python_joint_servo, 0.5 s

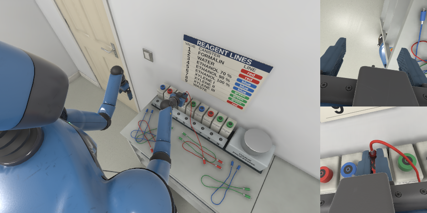R joints -32 26 69 -42 -45 49, 710 59 206, 88 0 -47, 0 -100 0, 12. L joints 27 20 91 0 -111 -27, 500 428 162, 0 0 -100, 0 -100 0, 94. Torso joints 786. Base. Camera 109 -276 1065, 41 39 -82, 62 -78 -6
right.servo_j([-0.566, 0.458, 1.199, -0.726, -0.794, 0.848])
right.gripper.move(0.012)
left.servo_j([0.467, 0.357, 1.589, 0.000, -1.946, -0.467])
left.gripper.move(0.094)
torso.move(0.786)
base.move(0.000, 0.000, 0.000)

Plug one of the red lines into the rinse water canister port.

right.gripper.move(0.000)
